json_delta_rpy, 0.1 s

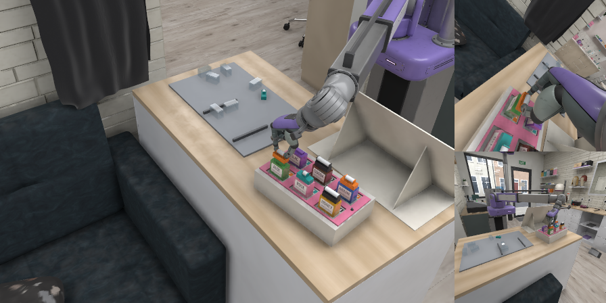R 770 258 1037, 0 0 -100, 10 -100 0, 6, tips 15 29 121, 15 67 123, 7 32 71, -8 28 64, -17 31 57. Base. Camera 1453 959 1869, -44 -61 -65, -82 58 1

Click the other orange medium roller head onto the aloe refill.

{"arm": {"position": {"x": 0.2, "y": 0.1, "z": -1.6}, "grip": 0.00}}
